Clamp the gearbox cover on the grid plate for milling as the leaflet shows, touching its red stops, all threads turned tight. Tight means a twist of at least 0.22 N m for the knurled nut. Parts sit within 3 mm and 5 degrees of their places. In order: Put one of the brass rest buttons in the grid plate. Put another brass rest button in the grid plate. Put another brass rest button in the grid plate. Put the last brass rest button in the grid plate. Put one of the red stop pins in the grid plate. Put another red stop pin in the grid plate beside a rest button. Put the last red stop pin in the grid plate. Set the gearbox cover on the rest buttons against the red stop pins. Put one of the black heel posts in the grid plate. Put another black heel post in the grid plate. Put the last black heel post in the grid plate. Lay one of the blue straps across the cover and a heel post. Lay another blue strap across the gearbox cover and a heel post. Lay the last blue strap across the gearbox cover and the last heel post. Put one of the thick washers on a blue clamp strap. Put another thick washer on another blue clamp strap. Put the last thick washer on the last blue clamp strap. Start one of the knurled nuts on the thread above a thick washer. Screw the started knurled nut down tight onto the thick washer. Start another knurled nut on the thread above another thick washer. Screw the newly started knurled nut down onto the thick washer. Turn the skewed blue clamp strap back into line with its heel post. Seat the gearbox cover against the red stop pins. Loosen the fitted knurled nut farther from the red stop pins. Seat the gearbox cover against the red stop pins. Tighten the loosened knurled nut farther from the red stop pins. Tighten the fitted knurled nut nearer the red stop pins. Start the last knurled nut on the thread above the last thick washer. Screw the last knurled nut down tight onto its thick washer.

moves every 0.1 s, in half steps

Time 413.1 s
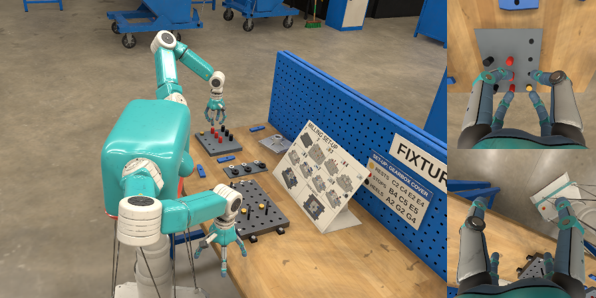C532 R504729467499600500488500599126t500427623i572500623m500572623r428500623e455654418 L495734692500600500465500406043t500528623i528500623m500472623r472500623e435642692

L423538596
L434562579
L448576559
L469568534
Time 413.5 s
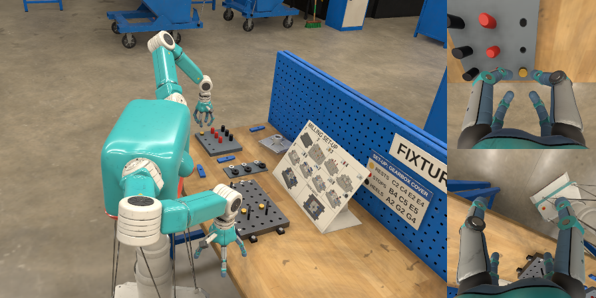C532 R504729467499600500488500599126t500427623i572500623m500572623r428500623e455654418 L482748707500600499465500406043t500528623i528500623m500472623r472500623e433642691

L487550515
L497526503
hold
hold
hold
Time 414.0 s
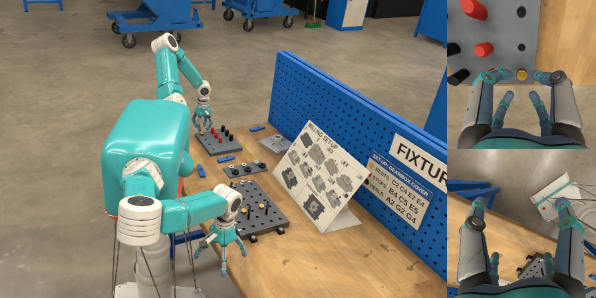C532 R504729467499600500488500599126t500427623i572500623m500572623r428500623e455654418 L481753708500600500465500406043t500528623i528500623m500472623r472500623e436645694

L500506498t500494500i495500500m500505500r505500500
L501518496
L499526496i495500500m500505500
L500530498t500498499i497500499m500503499
